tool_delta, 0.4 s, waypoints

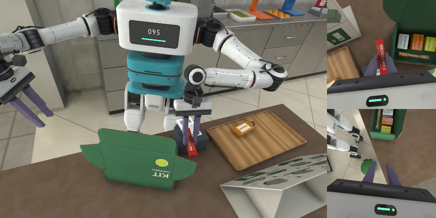R -365 476 456, 36 93 -1, -15 5 -99, 37. L 140 585 475, 5 94 -33, -99 1 -12, 27. Base. Camera 1502, 4 67 74, 100 -6 0

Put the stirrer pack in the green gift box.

R500500500500500500500 L528604524490501526473 B500500500
